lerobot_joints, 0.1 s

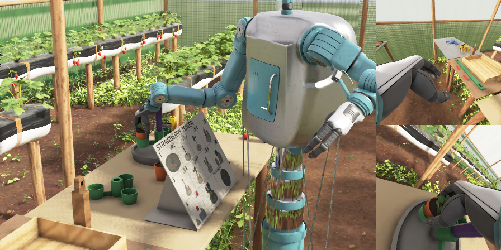R joints 9 21 4 95 -14 -88 71, 423 -470 853, 2 0 -100, 26 -97 0, 49, tips 16 13 124, 21 78 125, 4 76 125. L joints -49 35 74 130 75 -61 48, 280 522 1111, 49 -41 -76, -65 -76 0, 53, tips 15 -13 124, 21 -81 125, 4 -81 125. Torso joints 394. Base. Camera 967 1467 1520, -34 -89 -30, -93 36 0
{"right_j1.pos": 9.4, "right_j2.pos": 21.5, "right_j3.pos": 4.0, "right_j4.pos": 94.7, "right_j5.pos": -13.6, "right_j6.pos": -88.1, "right_j7.pos": 70.6, "right_grip.pos": 51, "right_thumb_x.pos": 15.5, "right_thumb_y.pos": 12.8, "right_thumb_z.pos": 124.2, "right_index_x.pos": 21.2, "right_index_y.pos": 78.0, "right_index_z.pos": 125.3, "right_middle_x.pos": 4.0, "right_middle_y.pos": 75.9, "right_middle_z.pos": 125.4, "left_j1.pos": -49.1, "left_j2.pos": 35.0, "left_j3.pos": 73.7, "left_j4.pos": 129.6, "left_j5.pos": 75.4, "left_j6.pos": -61.2, "left_j7.pos": 48.2, "left_grip.pos": 55, "left_thumb_x.pos": 15.3, "left_thumb_y.pos": -12.8, "left_thumb_z.pos": 124.3, "left_index_x.pos": 20.8, "left_index_y.pos": -80.6, "left_index_z.pos": 125.3, "left_middle_x.pos": 3.9, "left_middle_y.pos": -81.2, "left_middle_z.pos": 125.4, "t1.pos": 394.5, "forward.pos": 0.0, "left.pos": 0.0, "turn_left.pos": 0.0}

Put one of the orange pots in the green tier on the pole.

{"right_j1.pos": 9.2, "right_j2.pos": 21.5, "right_j3.pos": 4.1, "right_j4.pos": 94.8, "right_j5.pos": -13.6, "right_j6.pos": -88.0, "right_j7.pos": 70.6, "right_grip.pos": 54, "right_thumb_x.pos": 15.5, "right_thumb_y.pos": 10.8, "right_thumb_z.pos": 124.2, "right_index_x.pos": 21.2, "right_index_y.pos": 80.0, "right_index_z.pos": 125.3, "right_middle_x.pos": 4.0, "right_middle_y.pos": 77.9, "right_middle_z.pos": 125.4, "left_j1.pos": -49.1, "left_j2.pos": 35.0, "left_j3.pos": 73.7, "left_j4.pos": 129.6, "left_j5.pos": 75.4, "left_j6.pos": -61.2, "left_j7.pos": 48.2, "left_grip.pos": 56, "left_thumb_x.pos": 15.4, "left_thumb_y.pos": -12.6, "left_thumb_z.pos": 124.3, "left_index_x.pos": 20.8, "left_index_y.pos": -80.9, "left_index_z.pos": 125.3, "left_middle_x.pos": 3.9, "left_middle_y.pos": -81.3, "left_middle_z.pos": 125.4, "t1.pos": 394.5, "forward.pos": 0.0, "left.pos": 0.0, "turn_left.pos": 0.0}
